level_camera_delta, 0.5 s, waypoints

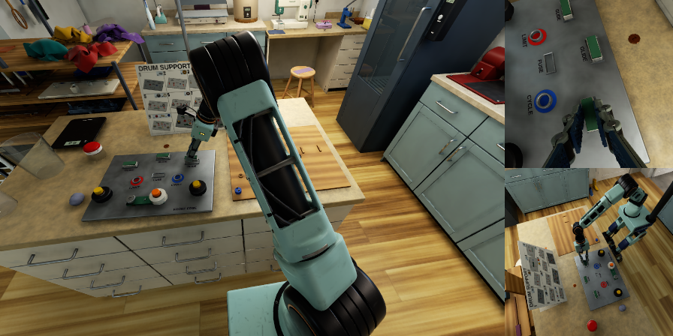R -240 551 564, -47 88 -4, -8 0 100, 19. Base. Camera 611, 0 74 67, 100 0 0

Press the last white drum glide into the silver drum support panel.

R501512500500500500491
